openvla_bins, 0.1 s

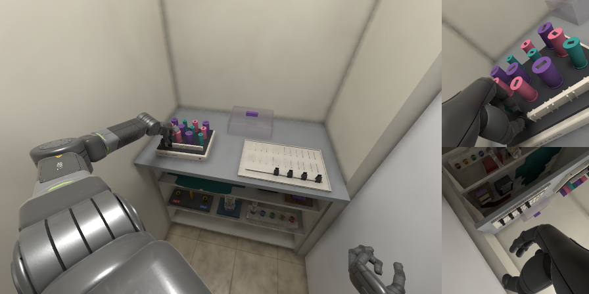R 389 273 444, 78 -41 48, -57 -15 81, 37, tips 15 20 124, 23 73 126, 7 73 125, -10 40 66, -21 39 60. L -254 -34 911, -3 66 75, -14 74 -66, 1, tips 15 -36 123, 16 -59 125, 7 -45 63, -10 -43 56, -22 -42 51. Base. Head 44 41. Camera 658, 0 -76 -65

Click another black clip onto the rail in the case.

128 128 128 128 128 128 100 128 128 128 128 128 128 128 128 128 128 128 128 128 128 128 127 128 128 128 128 127 0 128 128 128 128 128 128 128 128 128 128 128 128 128 128 128 128 128 128 128 128
